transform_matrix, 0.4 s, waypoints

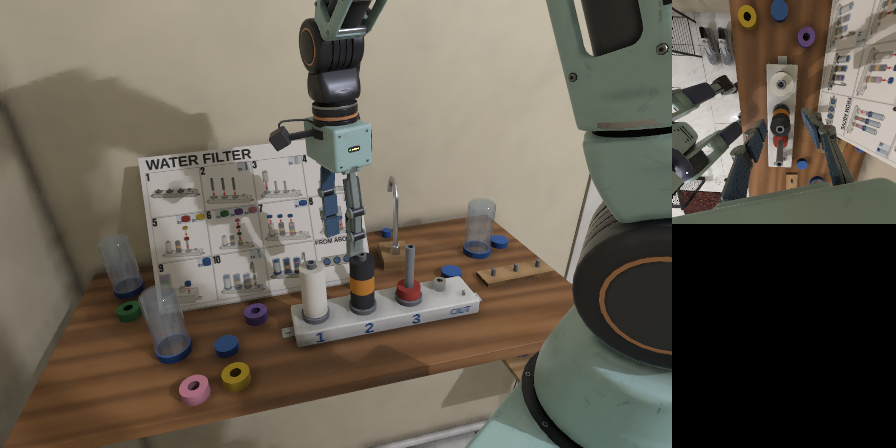R 436 -56 1041, 0 -1 -100, 97 -23 0, 62. Base. Camera 0 336 1367, 67 -58 -47, -68 -74 -5
matrix: 0.234 0.972 -0.003 0.436 0.972 -0.234 -0.007 -0.056 -0.007 -0.001 -1.000 1.041; gripper: 0.062
base: 0.000 0.000 0.000

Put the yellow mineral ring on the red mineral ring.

matrix: 0.048 0.999 0.006 0.466 0.999 -0.048 -0.001 0.056 -0.001 0.006 -1.000 1.022
